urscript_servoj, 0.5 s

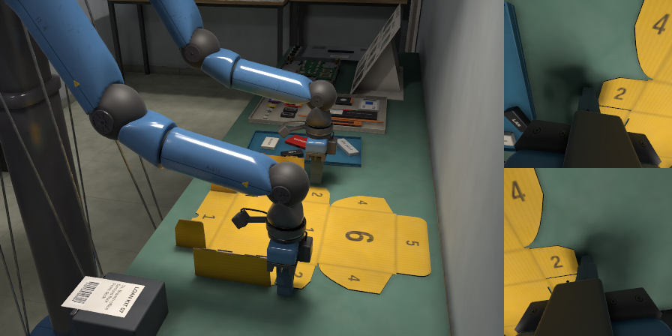R joints 4 23 56 0 -79 -5, 561 -249 16, 0 0 -100, 1 -100 0, 0. L joints -4 22 58 0 -80 5, 556 179 16, 0 0 -100, 1 -100 0, 0. Torso joints 789. Base. Camera 697 -961 657, -23 85 -47, 97 25 -2
servoj([0.0692, 0.4023, 0.9858, 0.0002, -1.3859, -0.0789]) # right
rq_move(255) # right
servoj([-0.0751, 0.3897, 1.0070, 0.0025, -1.3990, 0.0846]) # left
rq_move(255) # left
set_torso([0.789])
set_base([0.000, 0.000, 0.0000])

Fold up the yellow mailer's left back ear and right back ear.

servoj([0.0338, 0.3864, 1.0516, 0.0000, -1.4355, -0.0527]) # right
servoj([-0.1117, 0.3795, 1.0625, 0.0027, -1.4438, 0.1294]) # left
rq_move(254) # left
set_base([0.000, 0.000, -0.0002])
